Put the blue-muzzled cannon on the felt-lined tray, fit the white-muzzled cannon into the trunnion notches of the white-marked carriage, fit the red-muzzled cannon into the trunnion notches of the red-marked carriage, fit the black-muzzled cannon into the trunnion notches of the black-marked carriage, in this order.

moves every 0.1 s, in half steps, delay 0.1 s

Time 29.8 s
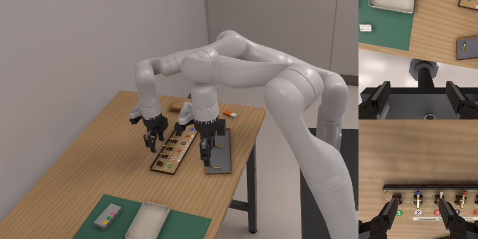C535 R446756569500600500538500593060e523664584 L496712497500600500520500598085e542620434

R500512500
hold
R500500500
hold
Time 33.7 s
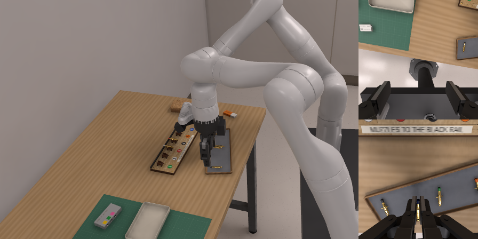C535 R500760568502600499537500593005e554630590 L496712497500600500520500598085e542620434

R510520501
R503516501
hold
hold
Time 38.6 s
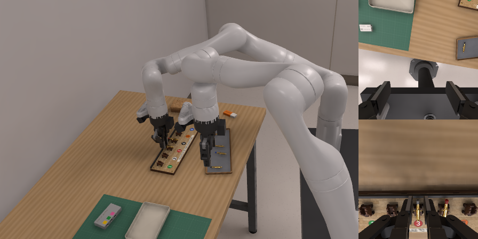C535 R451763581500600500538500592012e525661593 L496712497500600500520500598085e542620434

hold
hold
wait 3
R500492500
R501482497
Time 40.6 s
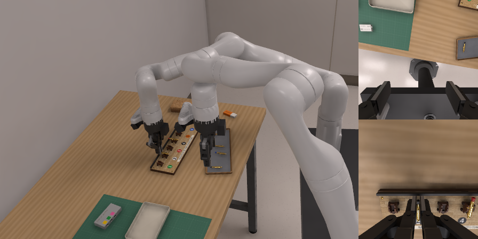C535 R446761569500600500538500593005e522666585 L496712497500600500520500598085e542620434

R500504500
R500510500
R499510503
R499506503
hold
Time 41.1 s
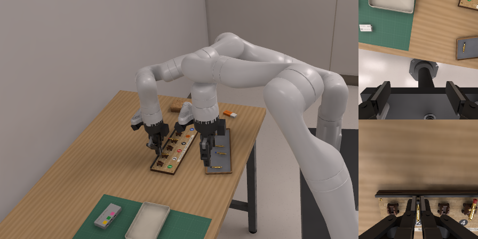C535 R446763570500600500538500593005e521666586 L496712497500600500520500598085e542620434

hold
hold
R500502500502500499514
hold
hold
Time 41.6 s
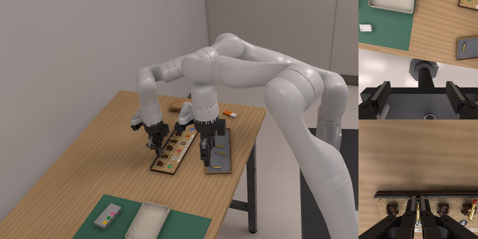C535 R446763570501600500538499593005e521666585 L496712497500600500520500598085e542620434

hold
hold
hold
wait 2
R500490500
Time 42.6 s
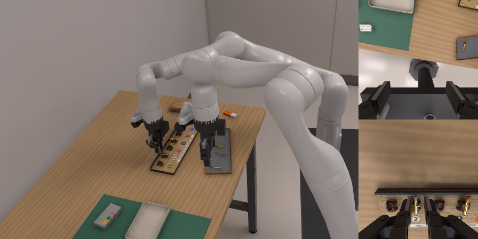C535 R447760572500600501538499593020e522665586 L496712497500600500520500598085e542620434

R528494565498500501500e526464540
R528500573
R526502566
R520502546
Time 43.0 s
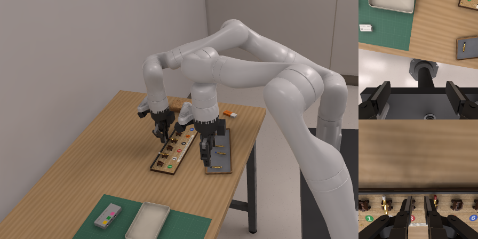C535 R454759587500600500538500593020e528657596 L496712497500600500520500598085e542620434

R515500531
R507500515
hold
hold
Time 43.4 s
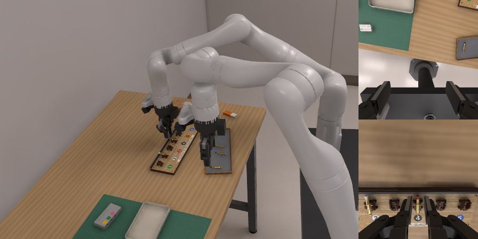C535 R456759592500600500538500593020e530656599 L496712497500600500520500598085e542620434

hold
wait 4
R497510499
R497518499
R499518498
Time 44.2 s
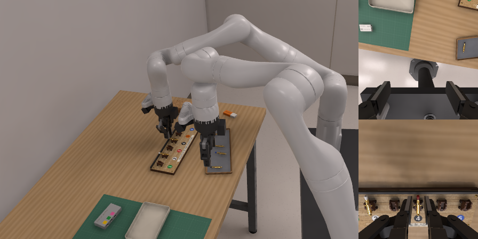C535 R455761592500600500538500593020e529657599 L496712497500600500520500598085e542620434

R500510500
hold
hold
hold
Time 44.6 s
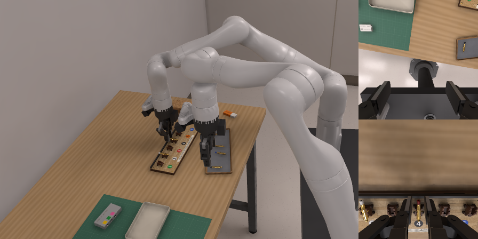C535 R455763592500600500538500593020e529657599 L496712497500600500520500598085e542620434

R500500500500502500480
hold
hold
hold
hold
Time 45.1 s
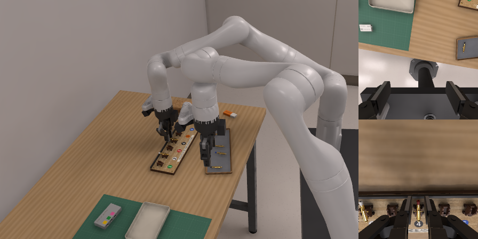C535 R455763592500600500538500592019e529657599 L496712497500600500520500598085e542620434

hold
hold
hold
hold
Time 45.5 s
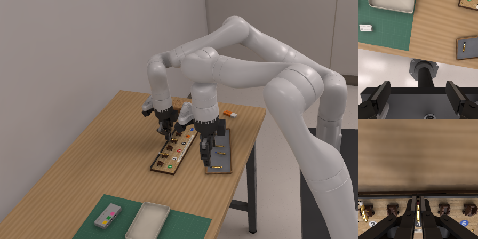C535 R455763592500600500538500592005e529657599 L496712497500600500520500598085e542620434

hold
hold
hold
R500498500
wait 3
R500492500
R501484497
R495480489
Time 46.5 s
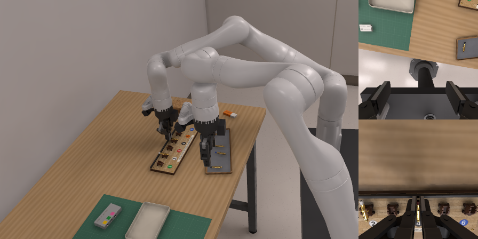C535 R455762592500600500538500592005e529657599 L496712497500600500520500598085e542620434

R489482476
R486490459
R484496453
R485506462
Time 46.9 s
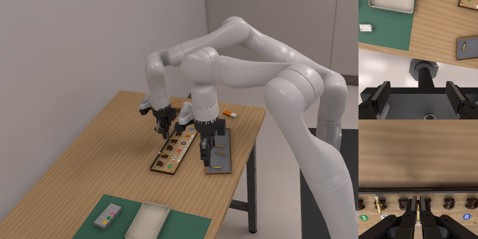C535 R453758585500600500538500592005e527658594 L496712497500600500520500598085e542620434

R489512479
R496516491499500498500
R498510497
R499506498
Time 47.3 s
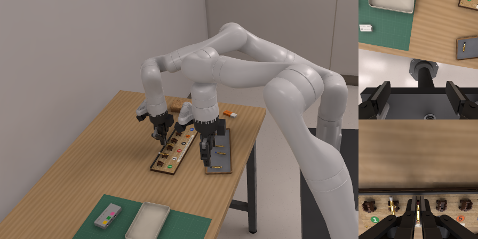C535 R451761581501600500538500592005e525661592 L496712497500600500520500598085e542620434

hold
hold
hold
R501502502
R501508502
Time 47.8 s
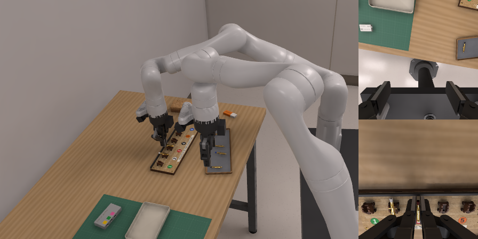C535 R451761580501600500538500592005e525661592 L496712497500600500520500598085e542620434

R498508501
hold
R498502501
R500502500
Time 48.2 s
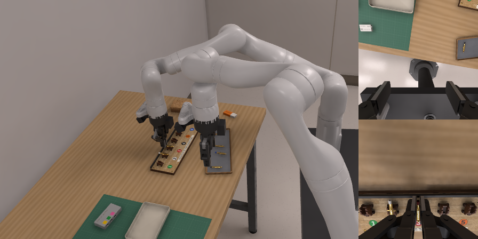C535 R451763581501600500538500592005e525662592 L496712497500600500520500598085e542620434

hold
hold
R500500500500500500514
hold
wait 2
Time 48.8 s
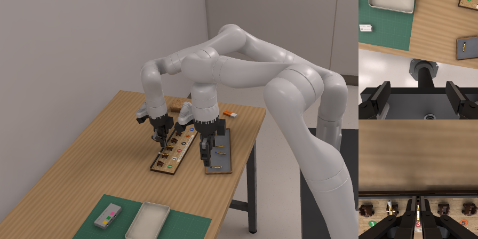C535 R451763581501600500538500592007e525662592 L496712497500600500520500598085e542620434

hold
hold
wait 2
R500490500
R502482499
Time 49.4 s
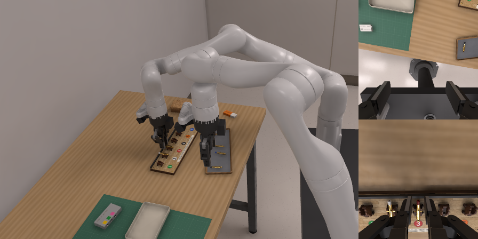C535 R451763581501600500538500592020e525661592 L496712497500600500520500598085e542620434

R509474492500498500500
R522476483500496500500
R543482467500494500500
R562486455500492500500
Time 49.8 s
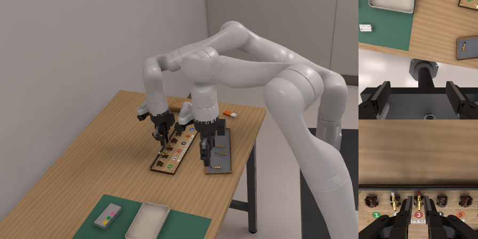C535 R453758579501600500537500593020e527658592 L496712497500600500520500598085e542620434

R574494445500492500500
R577496443500492500500
R579500442500490500500
R578500444500490500500
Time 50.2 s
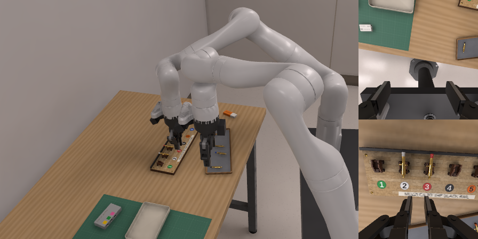C535 R471757566500600500530500595020e539642588 L496712497500600500520500598085e542620434

R578498444500490500500
R577500443500490500500e541462471
R572510446500492500500
R560518456500494500500
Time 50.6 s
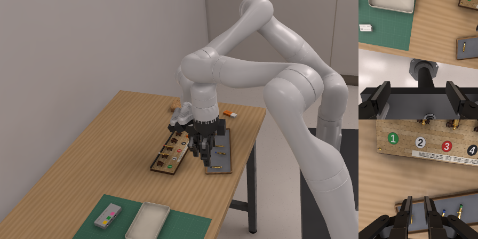C535 R488757553500600500523500597020e548634582 L496712497500600500520500598085e542620434

R540526474499494498500
R519528485
R507522496
R502512499500498500500
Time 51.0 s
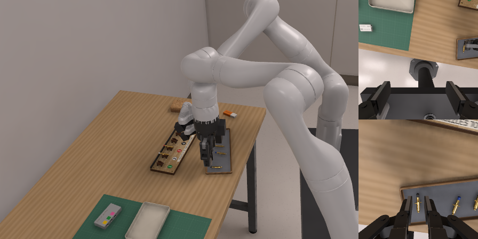C535 R495762548500600500520500598020e548634580 L496712497500600500520500598085e542620434

R500506500
hold
hold
hold
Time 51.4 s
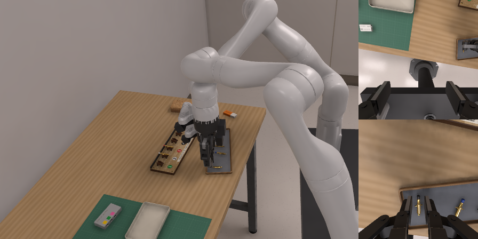C535 R496764548500600500519500598020e547635580 L496712497500600500520500598085e542620434

R501508502500500500492
R503518501
R503520501
R500510500
R500504500
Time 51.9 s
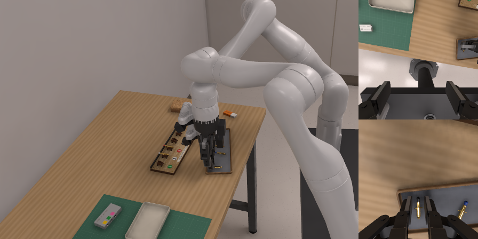C535 R496767548500600500519500598015e546636580 L496712497500600500520500598085e542620434

R500502500500500500488
hold
R500500500
hold
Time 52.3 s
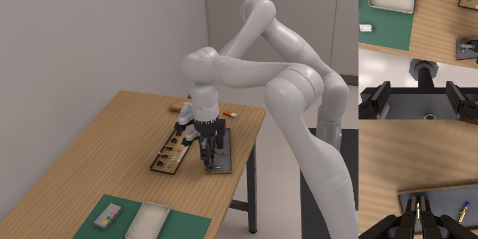C535 R496767548500600500519500598005e546636580 L496712497500600500520500598085e542620434

hold
hold
R500492500
R500482500
R495468503502502499500
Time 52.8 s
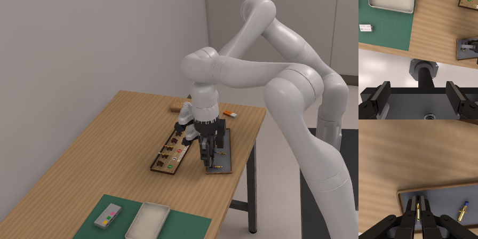C535 R496765548500600500519500598005e547635580 L496712497500600500520500598085e542620434

R489460512504504500500
R468458532509506499500
R448466555511508498500
R433482570511508495500
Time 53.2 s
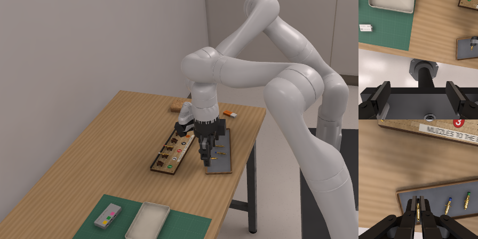C535 R489757555500600506523494597005e548634581 L496712497500600500520500598085e542620434

R430494576512508497500
R428500577515508497500
R427498578513510499500
R428500577512508497500
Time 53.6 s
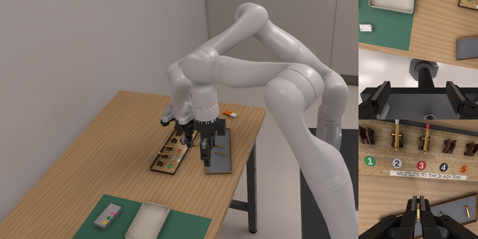C535 R474755571504599515529485594005e538643583 L496712497500600500520500598085e542620434

R428500577512508497500
R431506573514508496500
R438512566513508499500
R457522544511506498500
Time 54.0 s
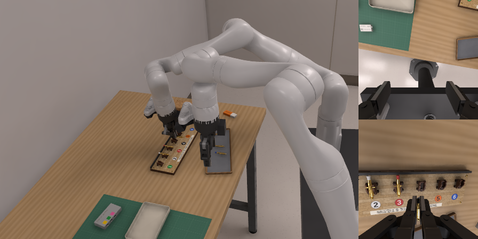C535 R459756588508597523535476591005e527657584 L496712497500600500520500598085e542620434

R476528522
R490524507504500500500
R498516504
R499506498
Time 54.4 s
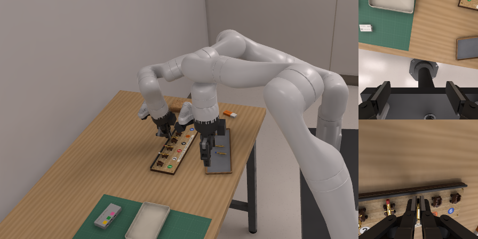C535 R455761591509596526536472589005e523663583 L496712497500600500520500598085e542620434

hold
hold
hold
R500506500
R500510500
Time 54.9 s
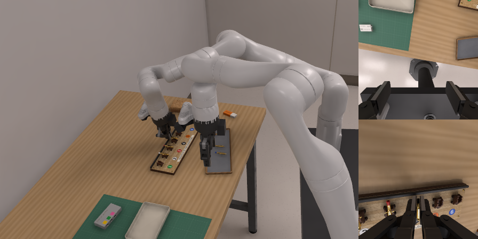C535 R455761591509596526536472589005e523663583 L496712497500600500520500598085e542620434

R498510501
hold
R500504500
hold
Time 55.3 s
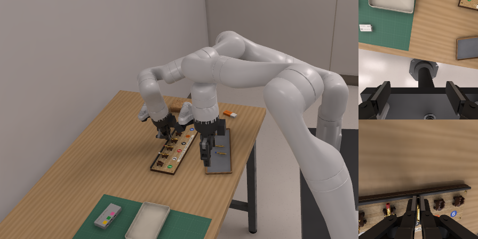C535 R455762591509596526536472589004e522664583 L496712497500600500520500598085e542620434

hold
R500498500
R498496501
hold
R497500499
R497504499
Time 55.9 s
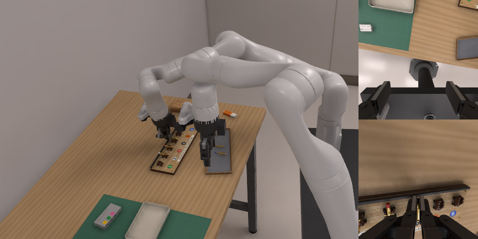C535 R455762591509596526536472589004e522664583 L496712497500600500520500598085e542620434

R497506499
hold
hold
hold
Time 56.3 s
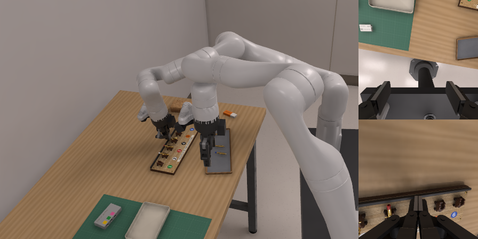C535 R455763591509596526536472589000e522665583 L496712497500600500520500598085e542620434

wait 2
R500498500
R500496500
R500494500
R500492500498500501520
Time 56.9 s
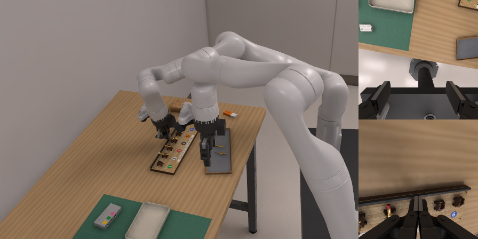C535 R455762591509596526536472589000e522664583 L496712497500600500520500598085e542620434

R500492500491500504500
R499492503483500506500
R500492507477502508500
R501492502474502507500
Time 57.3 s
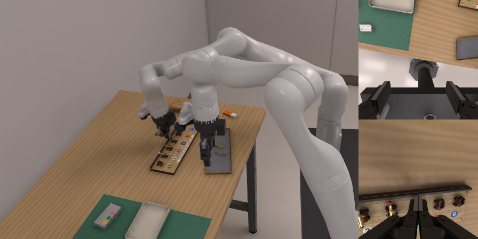C535 R455761591506598517537482591008e525660590 L496712497500600500520500598085e542620434

R502492503475500509500
R501492502479500509500
R499494503488502503500
hold
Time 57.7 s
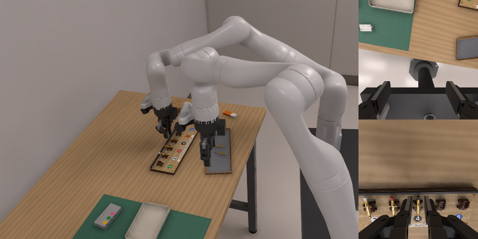C535 R455759592500600501538499593020e529656599 L496712497500600500520500598085e542620434

R500502500498500501500
hold
hold
R500498500
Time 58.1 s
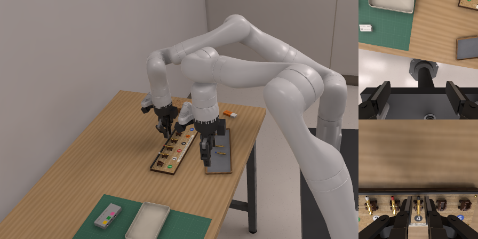C535 R455759592500600500538500592020e530656600 L496712497500600500520500598085e542620434

hold
R500494500
R500484500
R504464500
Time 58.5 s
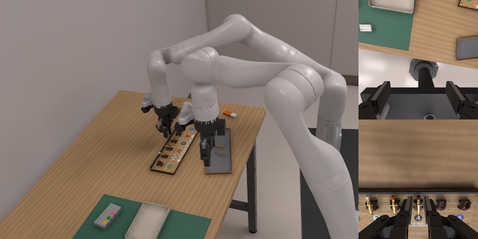C535 R455759592500600500538500593020e530656600 L496712497500600500520500598085e542620434

R513444499
R521434499
R527436497
R527450497
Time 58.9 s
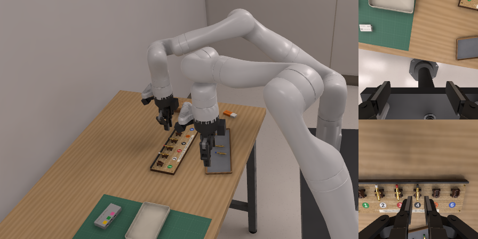C535 R458747592499600500538500593020e534650599 L496712497500600500520500598085e542620434

R521466499
R513482499
R506494498
hold
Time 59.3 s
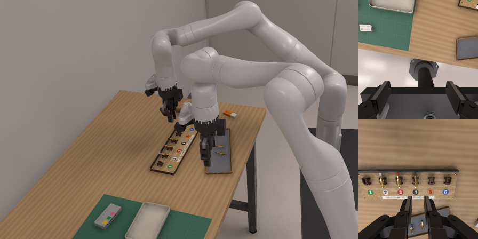C535 R462739591499600500538500593020e539644599 L496712497500600500520500598085e542620434

hold
hold
hold
hold
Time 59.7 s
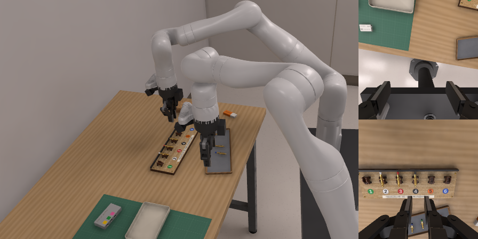C535 R462739591500600500538500593020e539645599 L496712497500600500520500598085e542620434

hold
hold
hold
hold
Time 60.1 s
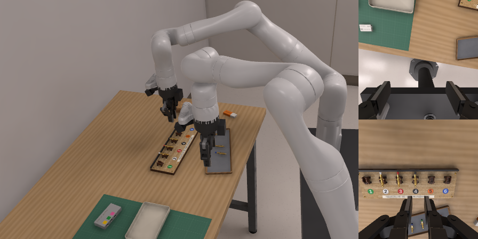C535 R462739591500600500538500593020e539645599 L496712497500600500520500598085e542620434

hold
hold
hold
hold
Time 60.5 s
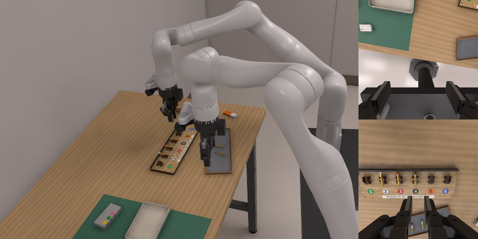C535 R462739591500600500538500593020e539645599 L496712497500600500520500598085e542620434

done
